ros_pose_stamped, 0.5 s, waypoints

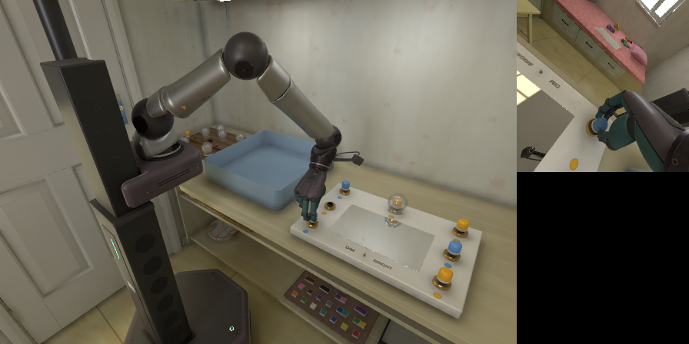R 282 -416 71, 0 0 -100, -99 -11 0, 16, tips 7 31 123, 24 60 125, 6 63 125, -10 43 56, -22 41 51. Base. Camera -306 -753 606, 63 60 -49, 66 -75 -5
pose: {position: {x: 0.2823, y: -0.4161, z: 0.0707}, orientation: {x: 0.747, y: -0.665, z: 0.003, w: 0.001}}
gripper: {position: 0.0156}
thumb: {thumb_x: 0.0068, thumb_y: 0.0307, thumb_z: 0.1232}
index: {index_x: 0.0245, index_y: 0.0596, index_z: 0.1247}
middle: {middle_x: 0.0063, middle_y: 0.0631, middle_z: 0.1250}
ring: {ring_x: -0.0098, ring_y: 0.0431, ring_z: 0.0559}
little: {little_x: -0.0218, little_y: 0.0414, little_z: 0.0508}
base: {forward: 0.0000, left: 0.0000, turn_left: 0.000}

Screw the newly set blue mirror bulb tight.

pose: {position: {x: 0.2816, y: -0.4146, z: 0.0709}, orientation: {x: 0.633, y: -0.774, z: 0.000, w: -0.002}}
gripper: {position: 0.0006}
thumb: {thumb_x: 0.0245, thumb_y: 0.0489, thumb_z: 0.1176}
index: {index_x: 0.0217, index_y: 0.0510, index_z: 0.1216}
middle: {middle_x: 0.0052, middle_y: 0.0562, middle_z: 0.1222}
ring: {ring_x: -0.0100, ring_y: 0.0425, ring_z: 0.0557}
little: {little_x: -0.0211, little_y: 0.0406, little_z: 0.0515}
base: {forward: -0.0001, left: 0.0002, turn_left: 0.000}
